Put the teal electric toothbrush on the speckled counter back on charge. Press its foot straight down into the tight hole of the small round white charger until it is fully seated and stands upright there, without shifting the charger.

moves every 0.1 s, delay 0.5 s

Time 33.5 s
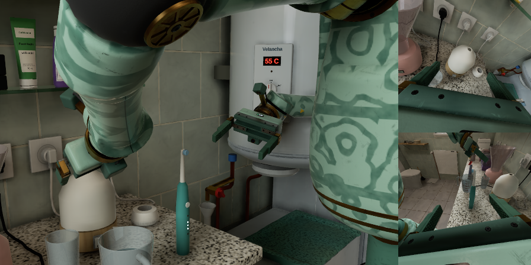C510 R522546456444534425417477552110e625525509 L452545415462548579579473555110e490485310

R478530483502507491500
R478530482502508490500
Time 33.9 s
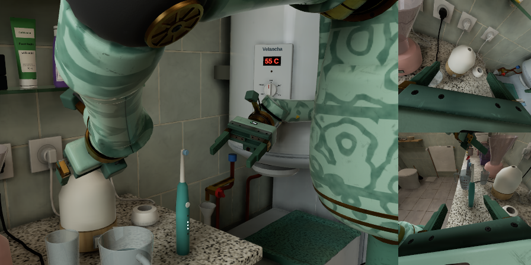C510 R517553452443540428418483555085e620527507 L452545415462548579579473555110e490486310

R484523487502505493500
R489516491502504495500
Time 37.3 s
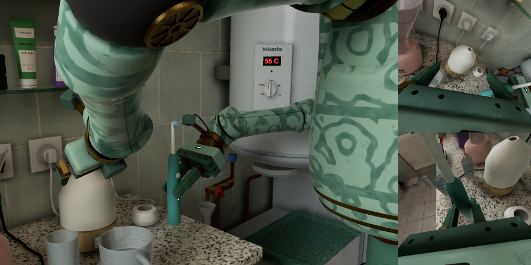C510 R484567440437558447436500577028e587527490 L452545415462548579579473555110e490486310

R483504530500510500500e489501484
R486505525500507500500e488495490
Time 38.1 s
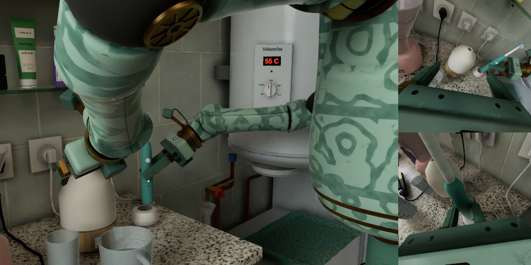C510 R465568471422558475471501596028e580526483 L452545415462548579579473555110e490486310

hold
R501501495
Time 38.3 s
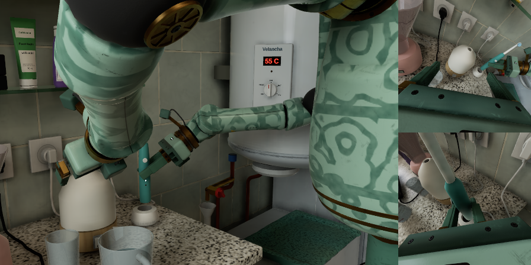C510 R463569474422558478473500596028e578525482 L452545415462548579579473555110e490486310

R501502492
R501503491
R502504492
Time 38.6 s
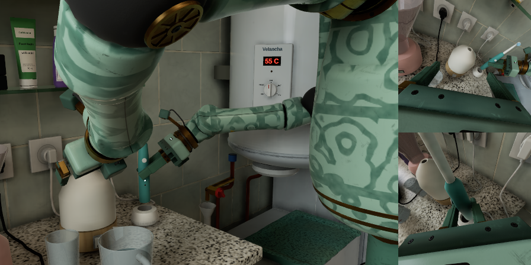C510 R463569474421558478473500596028e578525482 L452545415462548579579473555110e490486310

R502506496
R501507499
R500507500
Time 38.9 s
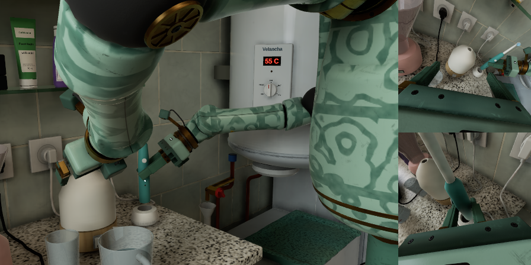C510 R463569474421558478473500596028e578525482 L452545415462548579579473555110e490486310

R500506500
hold
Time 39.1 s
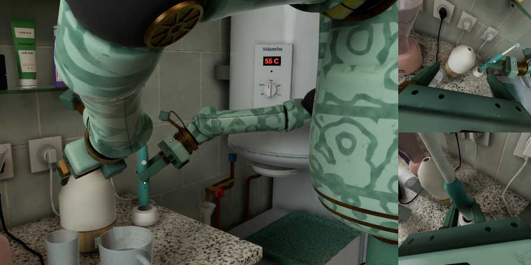C510 R463570472421558478473500596028e578526481 L452545415462548579579473555110e490486310

R501500500
hold
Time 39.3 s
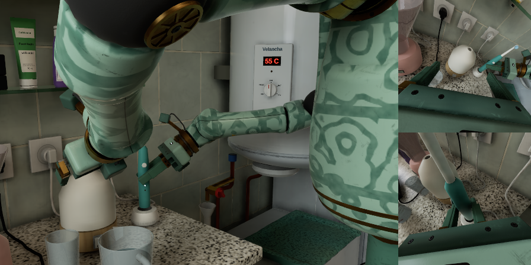C510 R464571470421558478473500596028e578526480 L452545415462548579579473555110e490486310

hold
R500504500
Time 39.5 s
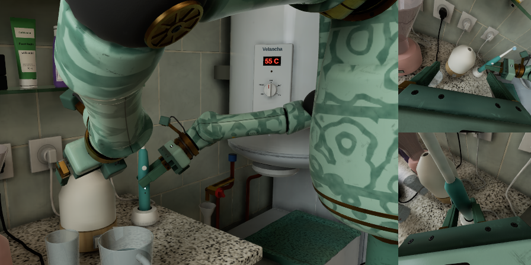C510 R463573470421558478473500596028e578526479 L452545415462548579579473555110e490486310

R500509500
R501510500
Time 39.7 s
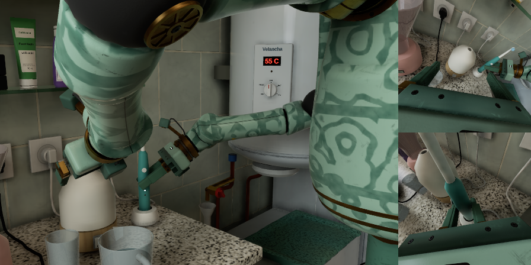C510 R463574470421558478473500596028e577526479 L452545415462548579579473555110e490486310

R501509501
R501506501
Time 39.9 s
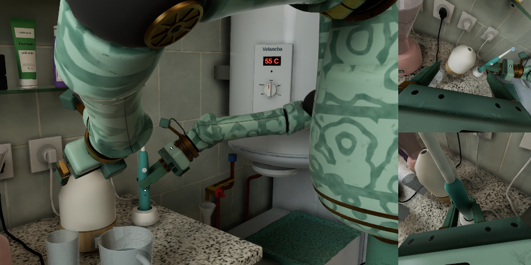C510 R464574470421558478473500596028e578526479 L452545415462548579579473555110e490486310

hold
hold
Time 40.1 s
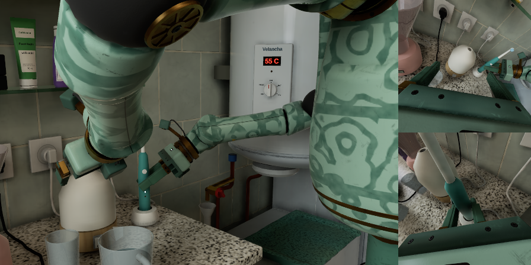C510 R463575470421558478473500596028e577526479 L452545415462548579579473555110e490486310

hold
R501503500500500500532
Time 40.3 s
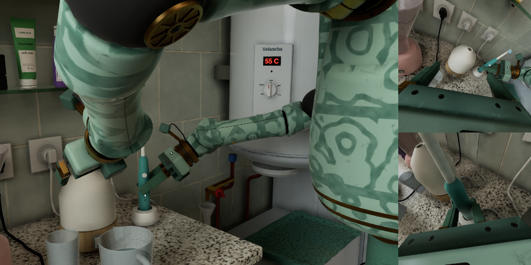C510 R464578470421558478473500596028e577526478 L452545415462548579579473555110e490486310

hold
hold
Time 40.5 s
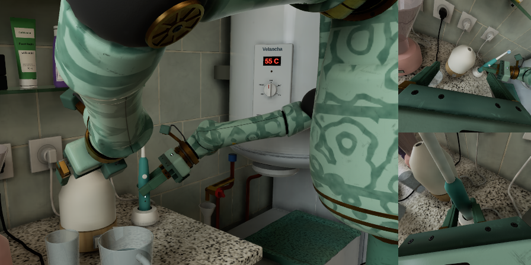C510 R464578471421557478473500596028e576525477 L452545415462548579579473555110e490486310

hold
R504498501
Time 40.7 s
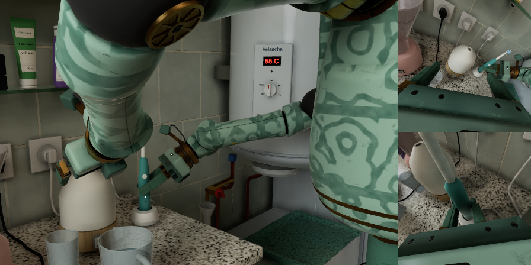C510 R463578471421557478473500596028e576525477 L452545415462548579579473555110e490486310

R512495503
R520494505
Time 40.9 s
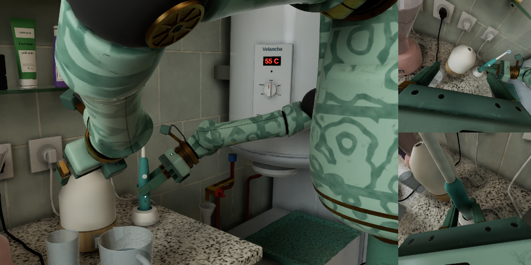C510 R464579471421557478473500596043e576525477 L452545415462548579579473555110e490486310

R527493507500499500500
R528491513500497500540
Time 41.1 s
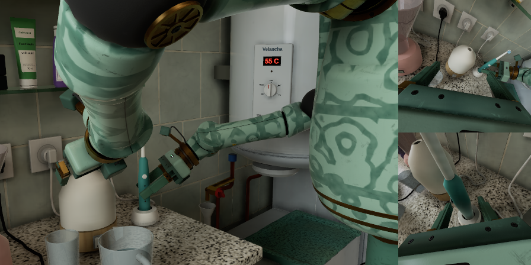C510 R464579471421557478473500596060e576526477 L452545415462548579579473555110e490486310

R524490520500494500540
R519490525500492500540
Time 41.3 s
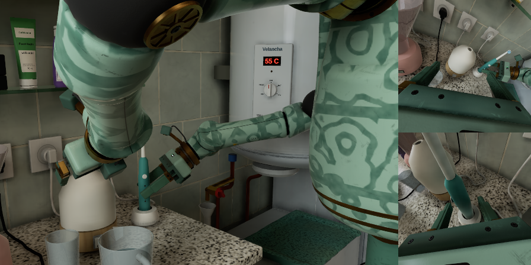C510 R465578471421557478473500596060e577526477 L452545415462548579579473555110e490486310

R514491527499490500514
R509493523499491500500
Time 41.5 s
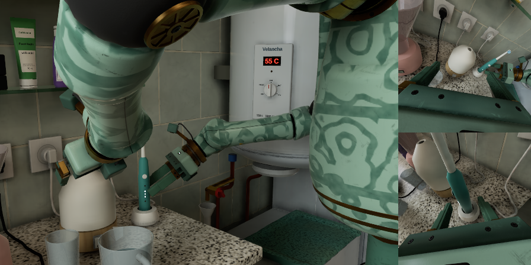C510 R470577472421558478473500596060e582529480 L452545415462548579579473555110e490486310

R506495516500494500500
R504497510500496500500
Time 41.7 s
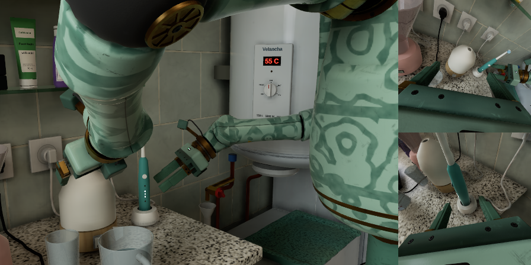C510 R476575476422558476470500596081e589532484 L452545415462548579579473555110e490486310

hold
hold
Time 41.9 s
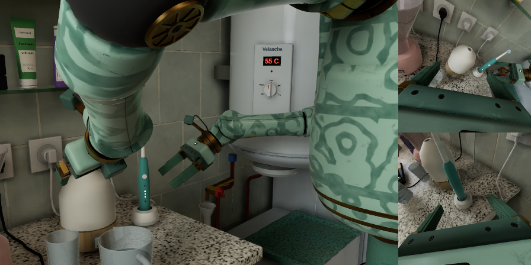C510 R480573481424558471464500593110e593531489 L452545415462548579579473555110e490486310

hold
hold
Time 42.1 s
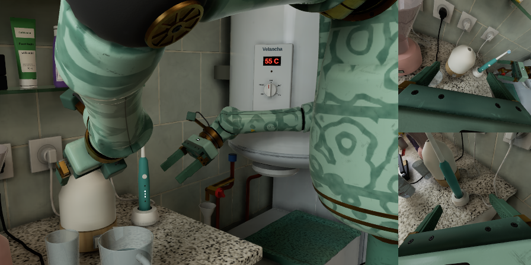C510 R481572486426557466458500591110e593529493 L452545415462548579579473555110e490486310

hold
hold
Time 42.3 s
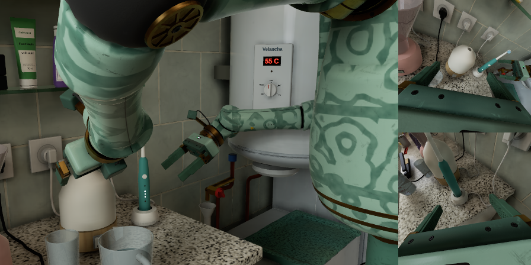C510 R482571488427557464456500590110e593528494 L452545415462548579579473555110e490486310

hold
hold
